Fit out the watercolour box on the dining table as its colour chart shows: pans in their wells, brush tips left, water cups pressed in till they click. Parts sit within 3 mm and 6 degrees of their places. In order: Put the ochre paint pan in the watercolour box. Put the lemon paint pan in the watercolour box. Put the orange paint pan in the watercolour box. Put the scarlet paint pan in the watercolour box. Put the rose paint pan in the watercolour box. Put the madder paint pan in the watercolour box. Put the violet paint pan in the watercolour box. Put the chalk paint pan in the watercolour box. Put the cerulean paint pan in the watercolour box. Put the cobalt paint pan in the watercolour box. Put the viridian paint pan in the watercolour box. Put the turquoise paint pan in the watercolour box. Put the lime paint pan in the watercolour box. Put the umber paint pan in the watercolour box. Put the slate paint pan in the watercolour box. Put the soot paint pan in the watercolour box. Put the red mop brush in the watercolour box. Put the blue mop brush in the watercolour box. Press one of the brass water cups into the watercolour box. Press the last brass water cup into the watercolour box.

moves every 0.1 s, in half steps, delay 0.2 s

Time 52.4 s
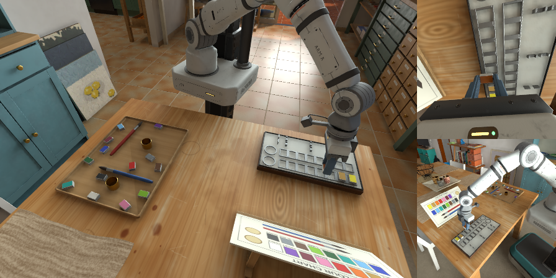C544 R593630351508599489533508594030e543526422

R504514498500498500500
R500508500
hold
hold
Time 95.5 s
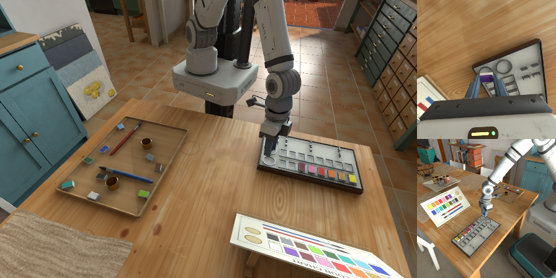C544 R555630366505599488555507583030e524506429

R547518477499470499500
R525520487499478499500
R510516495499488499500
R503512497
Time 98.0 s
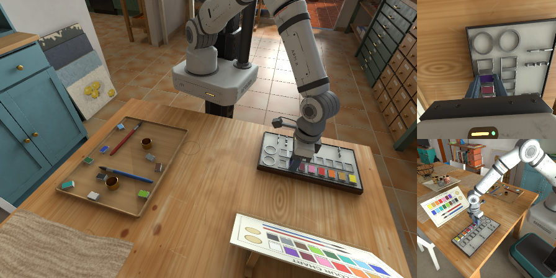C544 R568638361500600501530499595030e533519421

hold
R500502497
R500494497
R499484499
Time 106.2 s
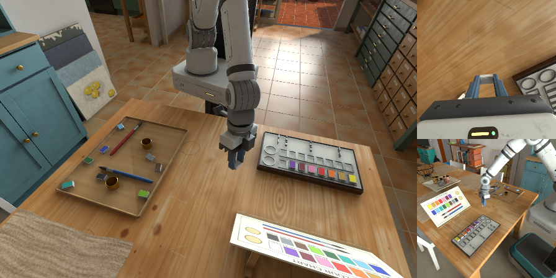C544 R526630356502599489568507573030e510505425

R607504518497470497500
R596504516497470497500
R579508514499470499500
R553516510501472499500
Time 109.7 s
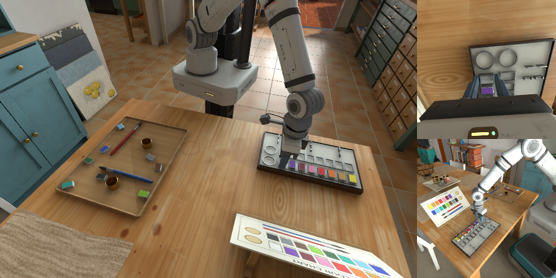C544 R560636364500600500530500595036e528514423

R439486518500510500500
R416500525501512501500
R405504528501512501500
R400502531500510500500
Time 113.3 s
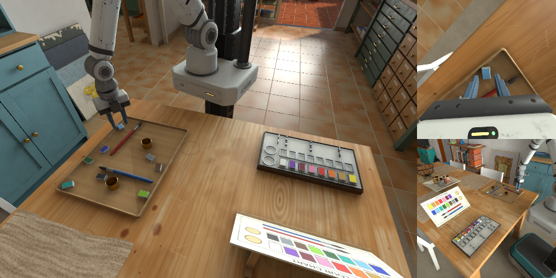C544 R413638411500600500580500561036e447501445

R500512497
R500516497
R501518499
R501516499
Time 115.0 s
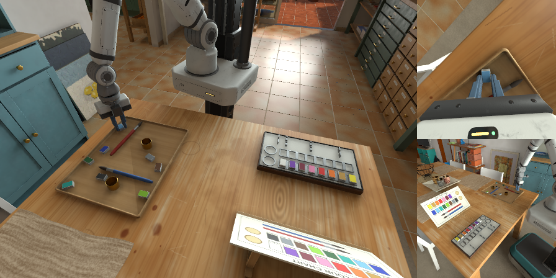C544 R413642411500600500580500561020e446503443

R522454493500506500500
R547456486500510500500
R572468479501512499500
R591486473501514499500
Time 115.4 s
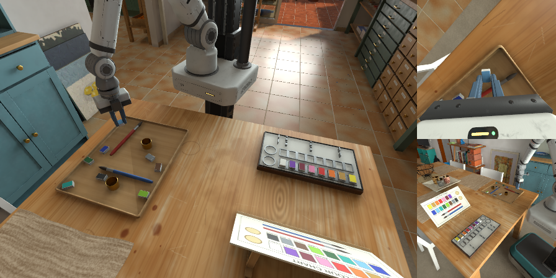C544 R417633410500600500581500558020e453497447

R600498471500514497500
R606502471500514497500
R606504471500514497500
R604504470500514497500
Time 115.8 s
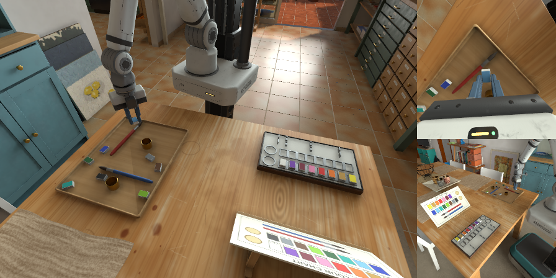C544 R437630405501600500587499549020e465493445

R604504470500514497500
R604502470500512497500
R606504471498512496500
R606504471498514496500
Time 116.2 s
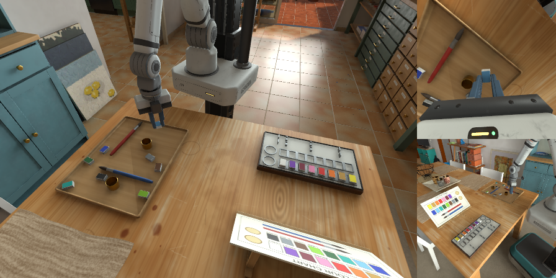C544 R459630399501600500592499540020e476492442

R606504468498514496500
R606502468498514496500
R606502468500514494500
R606504468500514494500
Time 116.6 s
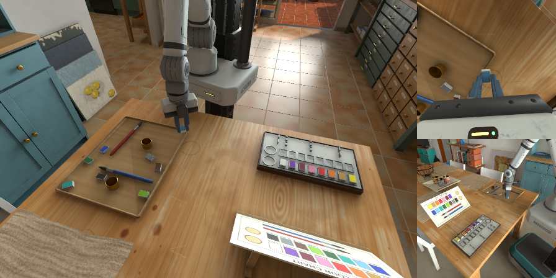C544 R482630393503600499595497530020e487492440

R606504468498514496500
R604504470498514496500
R604504470498514496500
R606504468498514496500
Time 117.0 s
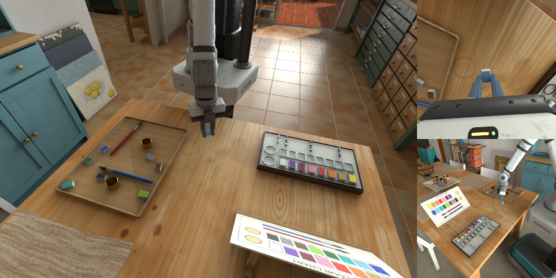C544 R505630387505600498598495520020e498494437

R606502468498514496500
R606502468498514496500
R606504468498514496500
R606504468500514494500
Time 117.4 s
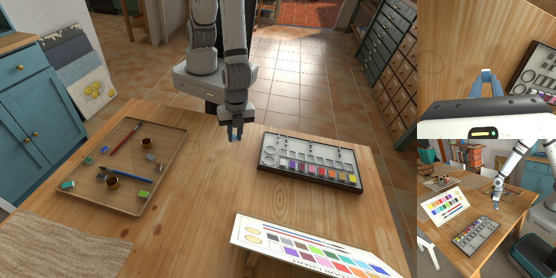C544 R528629381507600496599494510020e510497435

R604502470498512496500
R604502470498512496500
R604504470498514496500
R603504468498514496500
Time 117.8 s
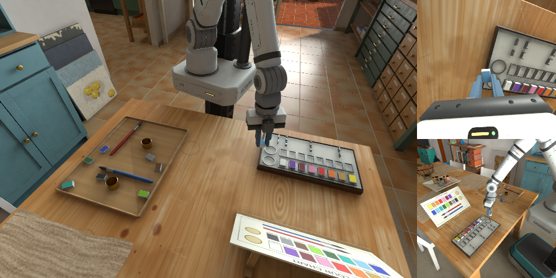C544 R550630375509599494600491500020e521502432

R604502470500514497500
R604502470499514499500
R604504470499514499500
R603504471498514496500
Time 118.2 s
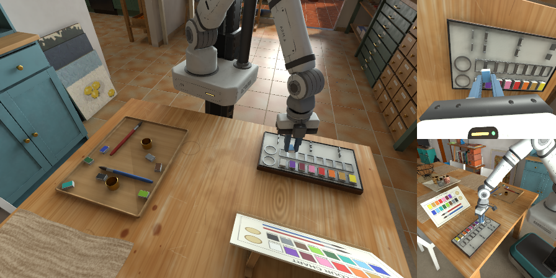C544 R573629369509599492599490489020e532510430

R602504470497512497500
R596504473499512499500
R586508475501514499500
R561514482500512497500
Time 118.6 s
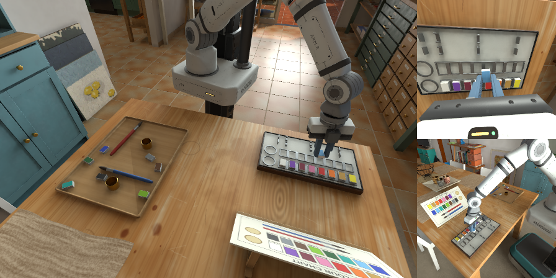C544 R595630363509599490597489479020e544520428

R535520488499510499500
R515518495
R505516497500502500500
hold
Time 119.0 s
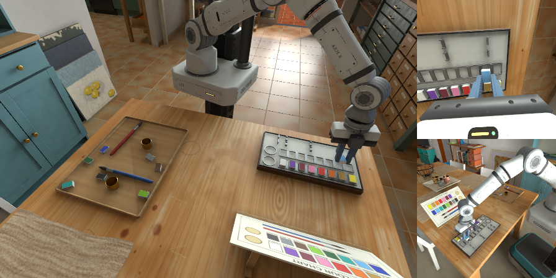C544 R607632360509599489595488471020e549527426

hold
hold
hold
R498512496
R498522496501500499500
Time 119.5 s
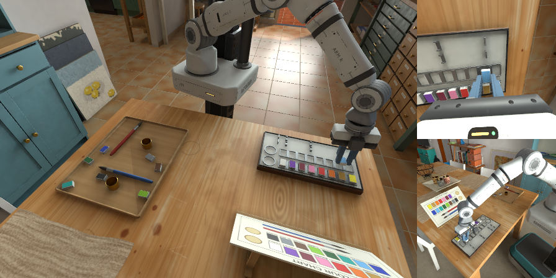C544 R607633360509599489595488471020e550528426

R500522497
R500516497
R499508501
R496506504503500503500
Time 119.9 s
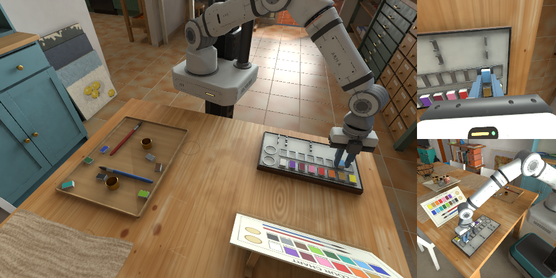C544 R607637360509599489595488471020e550530425

R497506503509500508500
R500508500516500512500
R500510497516500512500
R500510497510500509500
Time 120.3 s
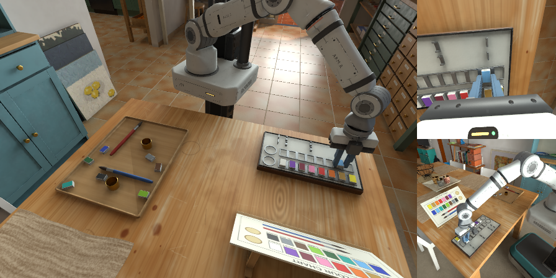C544 R607637360504600496595494470020e551533423

R500506497506500505500
hold
hold
hold
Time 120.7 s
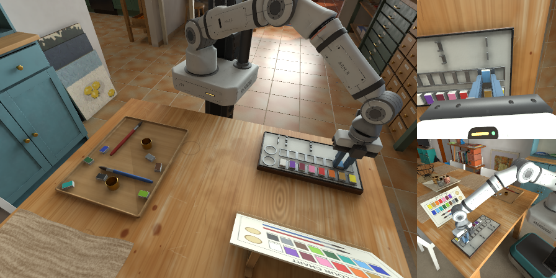C544 R607638360500600501595501470020e553538422

R500504497500500500519
hold
hold
hold
R500502500
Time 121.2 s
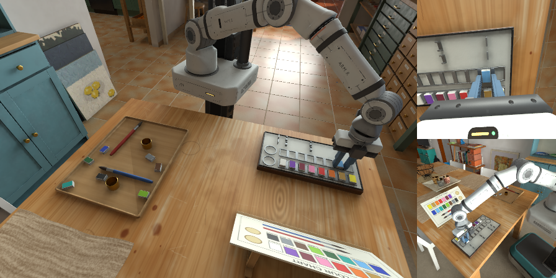C544 R607638360500600501595501470031e553538422

hold
R501498499
R500490497
R494480498500498500500
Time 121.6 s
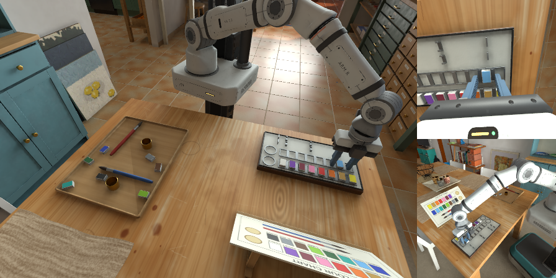C544 R607638360500600501595500470039e552538422

R486470501500494500500
R466472502500488500500
R438486504500482500500
R414498507500480500500
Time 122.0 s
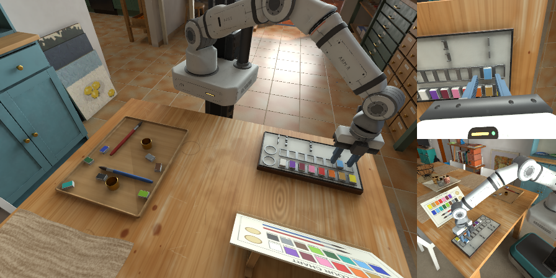C544 R605632361500600501596500473039e550532423

R400502507500480500500
R394502510500478500500
R392504511501478501500
R392504511501478501500
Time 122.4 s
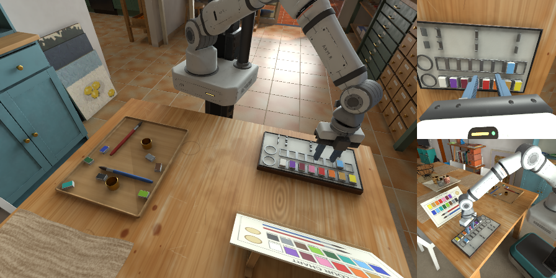C544 R586631362500600501599500487039e539520424

R393504509500480500500
R393504509499480501500
R391504508500480503500
R393502509501478501500
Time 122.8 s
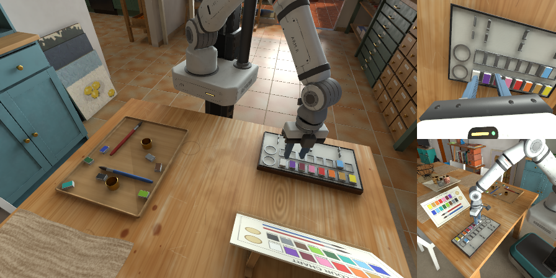C544 R562631365501600500600499504039e527511425

R392502511500478500500
R392504511500480500500
R393504509501480501500
R393504509500478503500
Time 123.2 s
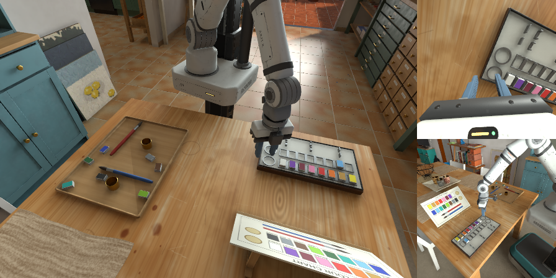C544 R539631367500600500598500520039e515505426

R392504511499478501500
R393502509500480500500
R391502508501480501500
R391504508500478503500
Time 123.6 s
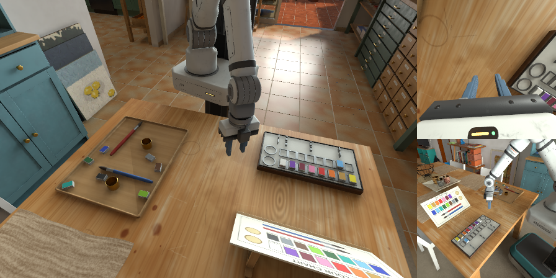C544 R515631370500600500594500535039e503501427

R392504511499478501500
R393504512500480500500
R393504509501480501500
R393504509500478503500
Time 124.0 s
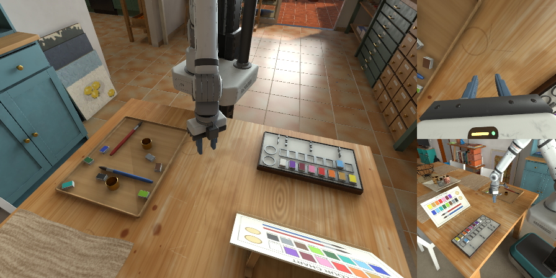C544 R492631372500600500587500550039e490499429

R393502509499478501500
R392502511500480500500
R390504509501480501500
R393504509501478501500
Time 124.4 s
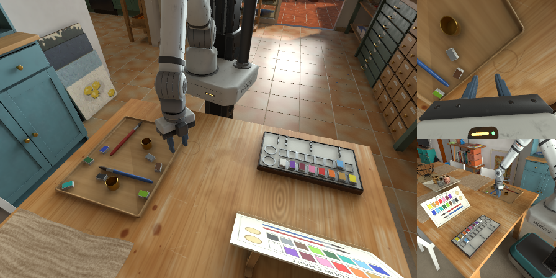C544 R469631375500600500578500563039e478499430

R393502509501478501500
R392502511499480501500
R393504509499480501500
R393504509501478501500
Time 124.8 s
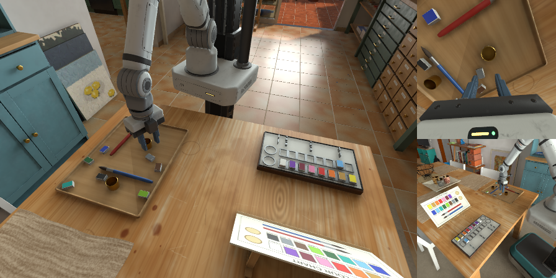C544 R445631377500600500567500574039e466501431

R393504509501478501500
R396506509499480501500
R403512510499480501500
R422520506501480501500
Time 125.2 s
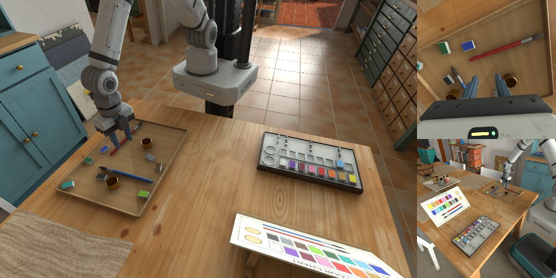C544 R422631380501600500554500584039e454506433

R449532503501482501500
R475534502500486503500
R490524499
R499514499500498500500
